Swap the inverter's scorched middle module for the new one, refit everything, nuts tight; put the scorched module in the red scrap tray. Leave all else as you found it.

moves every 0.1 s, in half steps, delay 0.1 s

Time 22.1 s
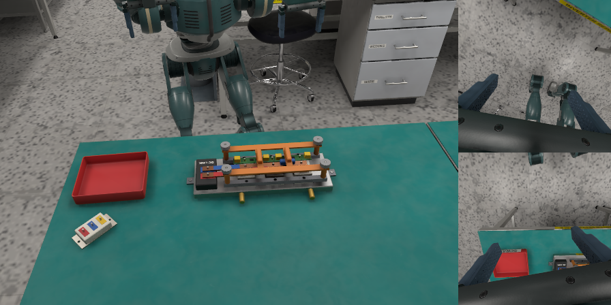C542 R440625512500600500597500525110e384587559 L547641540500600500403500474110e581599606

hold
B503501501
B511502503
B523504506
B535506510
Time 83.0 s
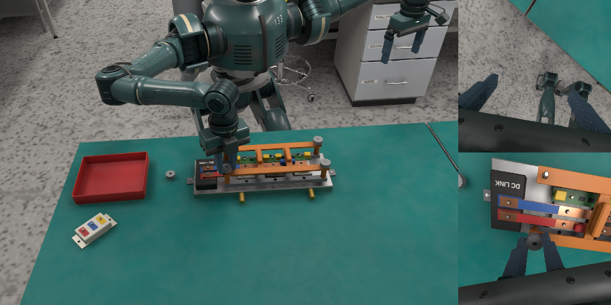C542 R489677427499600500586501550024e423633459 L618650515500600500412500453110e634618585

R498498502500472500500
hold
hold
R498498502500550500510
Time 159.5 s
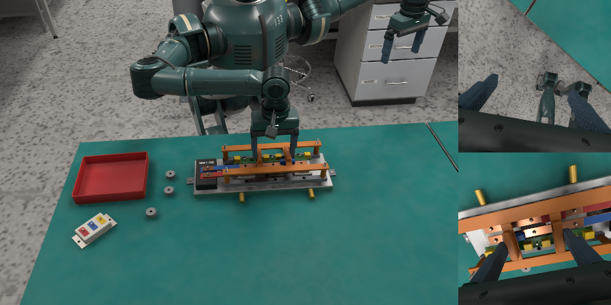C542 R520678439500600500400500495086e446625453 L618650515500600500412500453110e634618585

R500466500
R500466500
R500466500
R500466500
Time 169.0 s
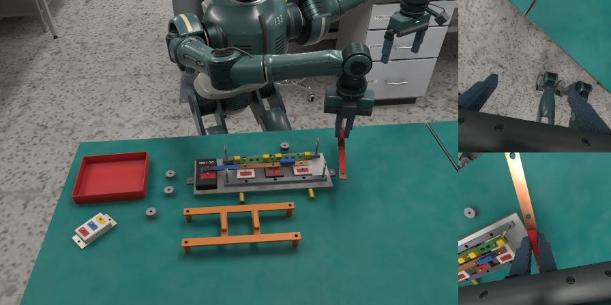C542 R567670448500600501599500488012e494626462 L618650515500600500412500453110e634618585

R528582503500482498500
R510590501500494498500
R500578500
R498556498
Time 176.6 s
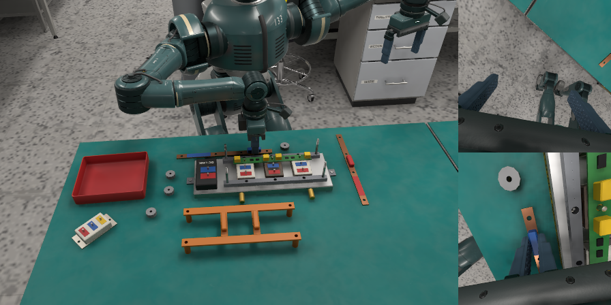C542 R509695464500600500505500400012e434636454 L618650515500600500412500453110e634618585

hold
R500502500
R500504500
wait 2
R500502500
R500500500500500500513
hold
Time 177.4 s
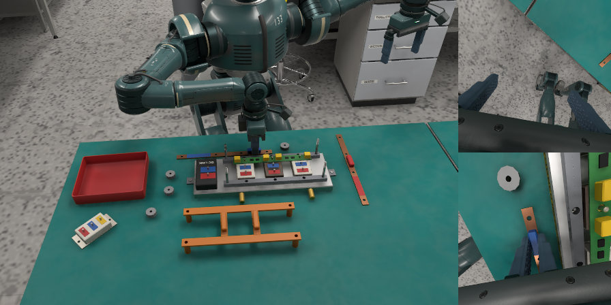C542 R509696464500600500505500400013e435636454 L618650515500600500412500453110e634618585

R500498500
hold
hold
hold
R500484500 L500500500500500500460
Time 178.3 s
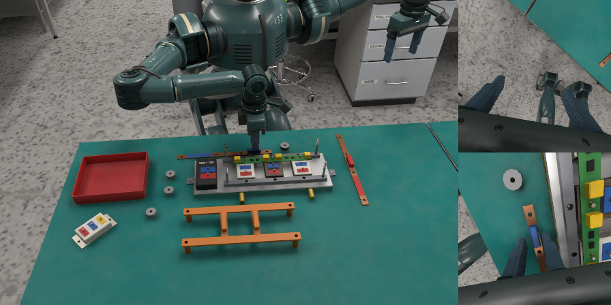C542 R509688464500600500505500400025e434632455 L618650515500600500412500453086e634617585

R515440475500420500537 L476504467500490506460
R520462465500402500500 L455508442499482514460
R522480459500398500500 L440510421499472522460
R526490457500398500500 L431512408501464526460e486464423
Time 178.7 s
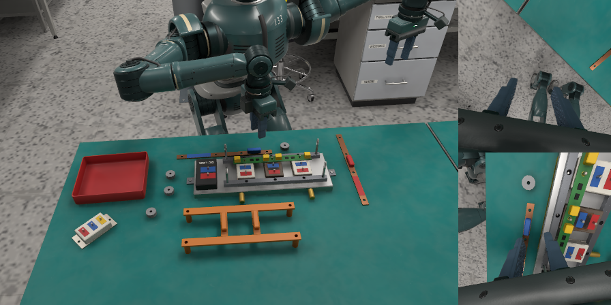C542 R511676460500600500543500410030e437628455 L614651510497600500415497448054e633614579

R526496457500398500500 L429512404502460530460e482470421
R526506455498398500500 L429512404504456532500e480478421
R526516455498404500500 L429512404506454534500
R520526469500432500500 L427510404510454537500
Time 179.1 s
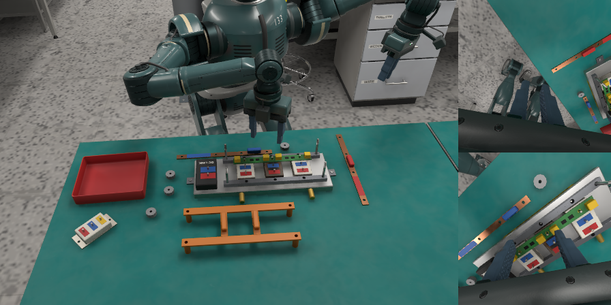C542 R517674450500600500595500470062e443630453 L598654489475597497437482425014e630608563

R511530483500462500500 L427510404512456539500
R502520492498484500500 L429508404516456539500e482528417
R500508498 L429508404518458537500e480540417
R500502500500500500500 L429508404520460535500e478556415
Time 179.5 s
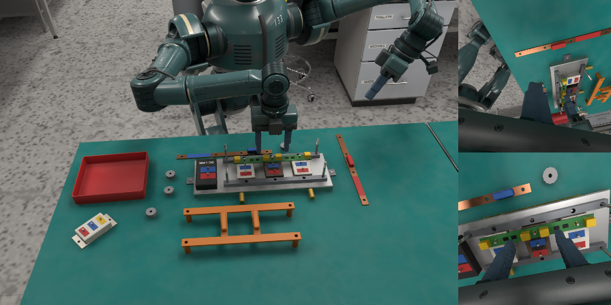C542 R520679445500600500600500504062e446633452 L583656469452587495469477407000e626610545

R500500500 L427512406520462535500e476568417
L426520412520466535500e472576420
L424532420520472531500e466580428
L423550438519478525500e467576442
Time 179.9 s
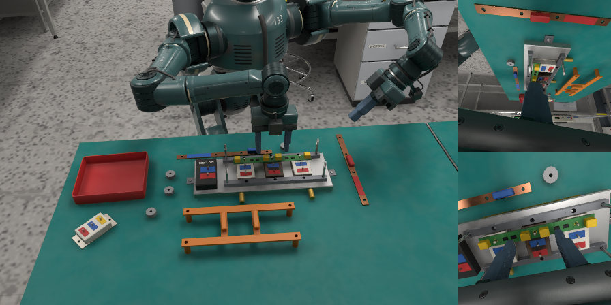C542 R520679445500600500600500504062e446633452 L568658450433574492499488401000e620623528

L426564458513482519500
L445558479507490512500
L464542492
L482522497
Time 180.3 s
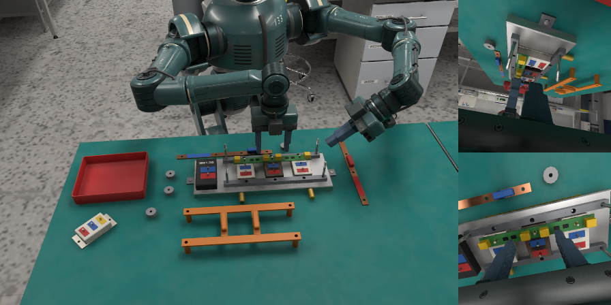C542 R520679445500600500600500504062e446633452 L553670440424564491513500401000e615636518

hold
hold
hold
hold
R500508500 L494506500
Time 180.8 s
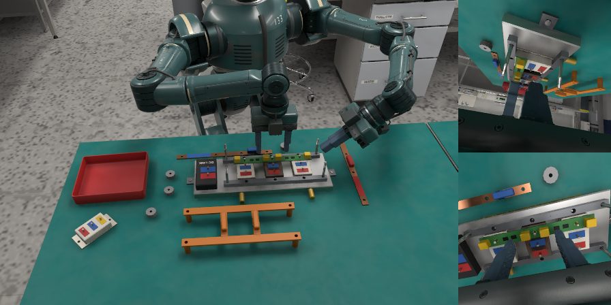C542 R520679445500600500600500504062e446633452 L551673440424564490513500401000e614638517

R500514500 L484514497
R500522500 L470528496
R500526500 L460538496
R500524500 L462540496
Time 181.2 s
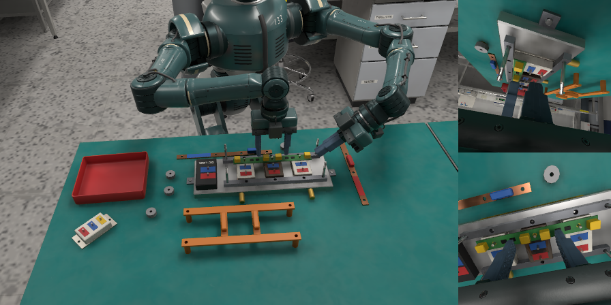C542 R520682445499600500600501504062e446635452 L546677439424564491513500401000e613639516

R500518500 L470538496498498498500
L484532497
R500504500500500500477 L494528500500500500500
R502500500 L500524500
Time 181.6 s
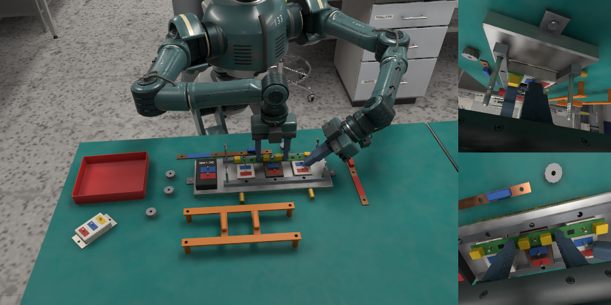C542 R519686446499600500600501504062e445636452 L541684439424565489513499401000e611643514

L502522502
L502524502
hold
hold
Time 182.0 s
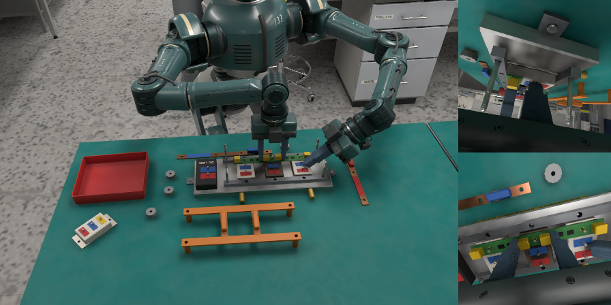C542 R520686446499600500600501504049e445636452 L541684438423563489513499401000e611644514

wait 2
R500500498
R500498498
R500496498
R500492498
R500490498
R500488498
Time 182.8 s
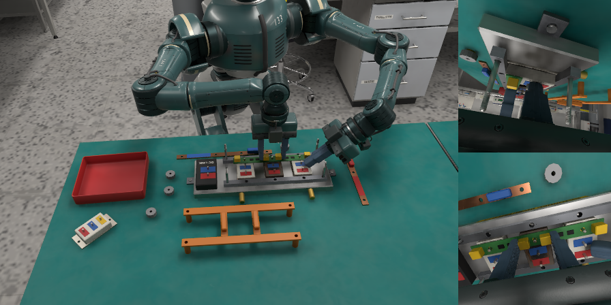C542 R520685446498600500600502504049e446636452 L541684438423563489513499401000e611645515

R500486500
R502484500
R502484498
R502482498
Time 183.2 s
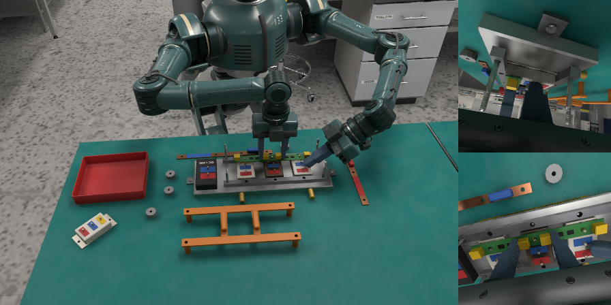C542 R519685446497600500600503504049e447636452 L541684438423563489513499401000e611645514

R502482498
R502482498
hold
hold
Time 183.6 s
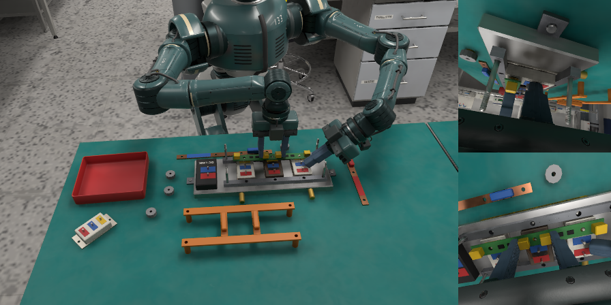C542 R519683446497600500600503504049e447635452 L541684438423563489513499401000e611645514

R502480498
Re488488503
R500494500500500500500 L500500500500500500500
hold
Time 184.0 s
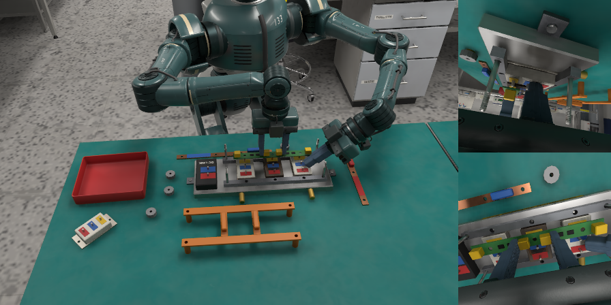C542 R520681446499600500600501504049e447634452 L541684438423563489513499401000e611645514

hold
hold
hold
hold
L500484498
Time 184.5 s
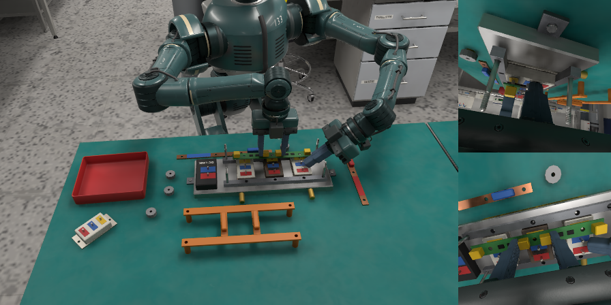C542 R519682446497600500600503504049e447634452 L541684438423563489513499401000e611645515

L504466498
L522442501
R500498500 L544428504e515460513
R500482500e500500500 L560420507500500494500
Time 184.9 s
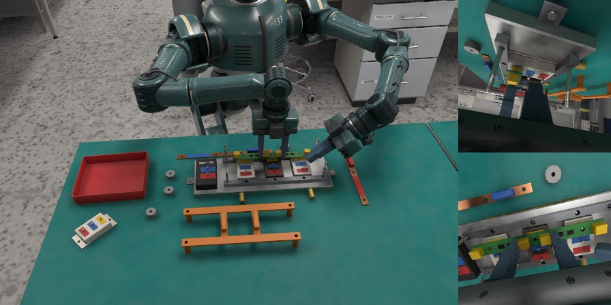C542 R519682446497600500600503504049e447634452 L543678438423563489513499401000e611642515

R500460500e502494500 L569418512501502486500
R502438504e506478502 L573422522501502480500
R505432512e508464504 L578428532501502478540
R516456535 L579448552501504476540
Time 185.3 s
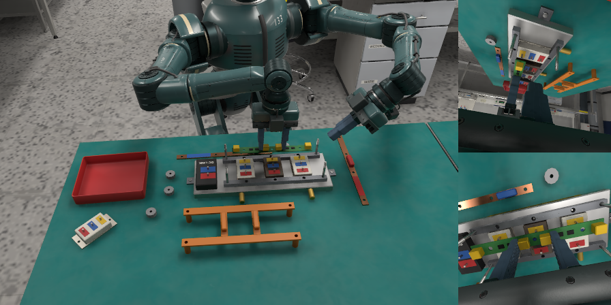C542 R519675446497600500600503504049e448631452 L557661441429569489513498401000e615630519

R527486557 L579462568501504474540
R536516580500500498500 L576480584503504472540
R541536590 L571490592504504470540e542468576
R543554592 L569494594504504470540e538472578
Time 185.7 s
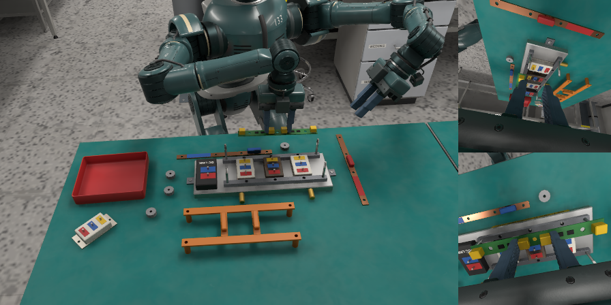C542 R525670457497600500600503504049e452628452 L573652454442581492510497401030e622622531

R541564590500500496500 L569494594504504470540e534478580
R536574580 L569496594504504470532e530486578
R531582566 L569496594504504468500e526490577
R520576539 L569494594504504470500e522496577
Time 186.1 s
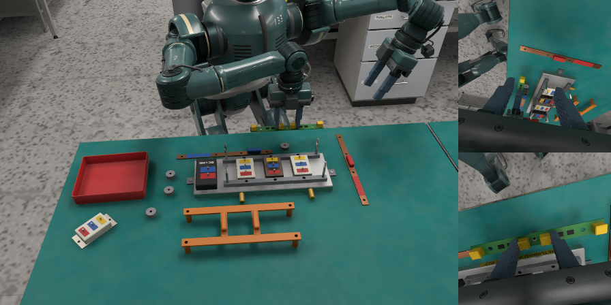C542 R533683475499600499600501504049e463633452 L588651474461592494507496400066e630618548

R509564516 L571494594503504472500e520500579
R502542502 L569494594503504472500
R500524500 L569492594505502474500
L567492594505502476500
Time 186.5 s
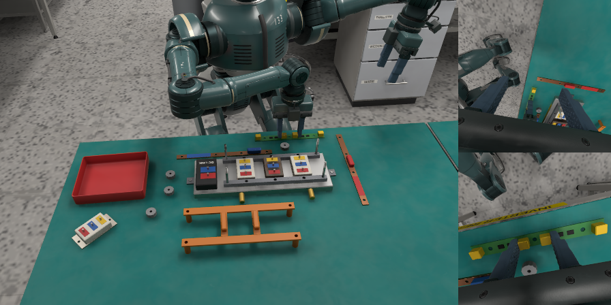C542 R536696480500600500600500504049e467639451 L603650494481598496504497400080e634618565

R498512500 L566494588503502480500
L551494567503502484500
L534496544503502490500
L517498521
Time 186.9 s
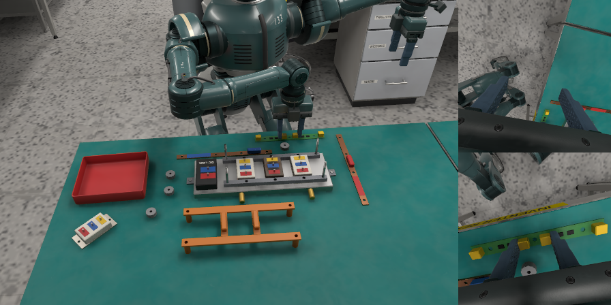C542 R536696480500600500600500504049e467639451 L615648510495600498503498400080e636623580

hold
hold
hold
hold
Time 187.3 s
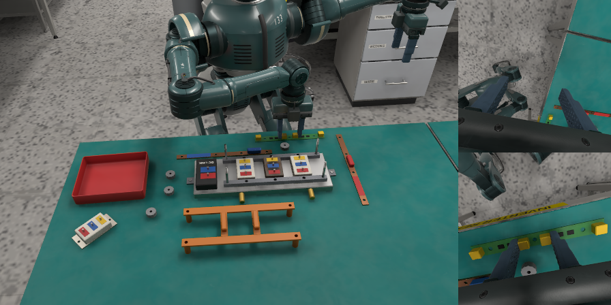C542 R536696480500600500600500504049e467639451 L618648514498600499502499400080e636624582

hold
hold
L500500498
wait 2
R498504500
R498498500500500500513
R498496500
R500494498
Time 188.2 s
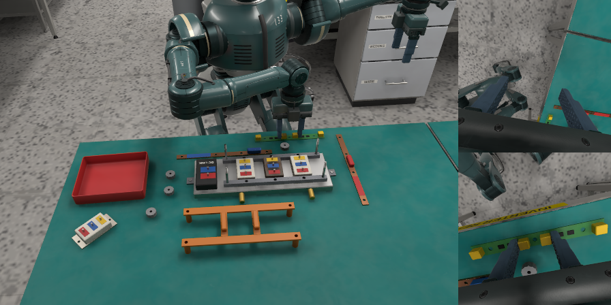C542 R536696481500600500600500504055e467639451 L618648514498600499502499400080e636624581

hold
hold
R500500500
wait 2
R500486500
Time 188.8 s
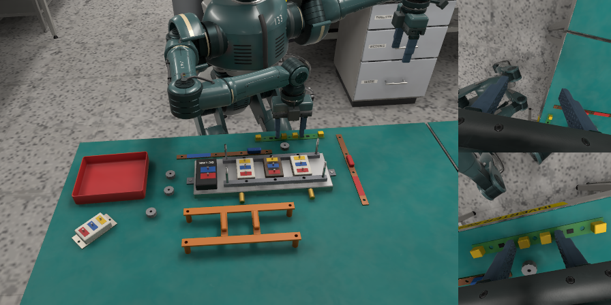C542 R536695480500600500600500504062e467639451 L618648514498600499502499400080e636624581

R496470496500504500500
R485454481500524500500
R470448464500550500465
R457454450500576500500
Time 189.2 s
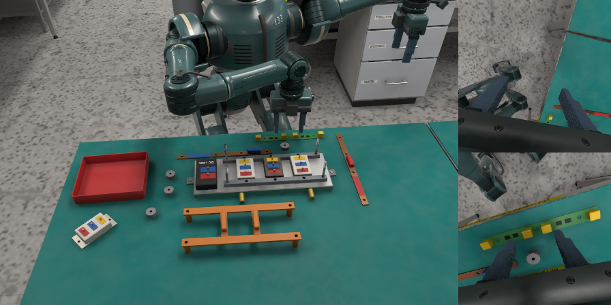C542 R534688478500600500600500492061e465636451 L618648514498600499502499400080e636624581

R451466443500590500500
R451476441500596500500
R451482441500598500500e438484507
R449490441502596500500
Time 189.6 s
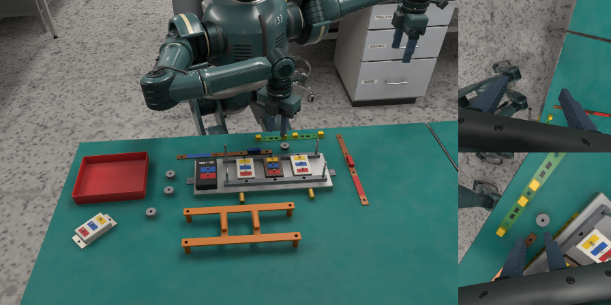C542 R524682466500600500575500434027e452632451 L618648514498600499502499400080e636624581

R449496439500594500500
R449510441500586500500
R457522448500572502500
R472530464500546502500
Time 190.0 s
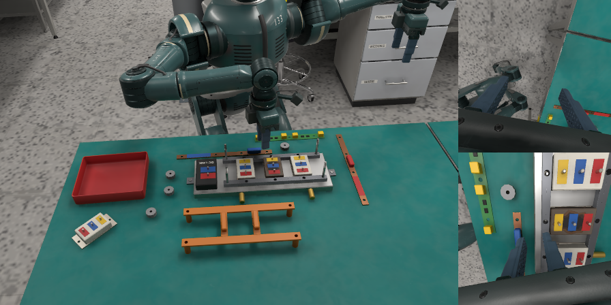C542 R514681455500600500526500403027e439631453 L618648514498600499502499400080e636624581

R487532481500520500500
R496520496
R498508500500500500500
hold
